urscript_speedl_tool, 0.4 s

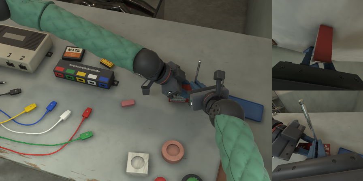R 177 718 550, -21 47 86, 97 0 24, 5. L 166 758 550, 74 68 -3, 4 0 100, 34. Camera 803, -2 80 59, 100 2 0

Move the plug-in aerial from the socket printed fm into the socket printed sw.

speedl(in_tool([-0.001, -0.001, 0.001, 0.00, 0.00, 0.00]), a=5) # right
rq_move(196) # right
speedl(in_tool([0.000, 0.001, -0.003, 0.00, 0.00, 0.00]), a=5) # left
rq_move(144) # left
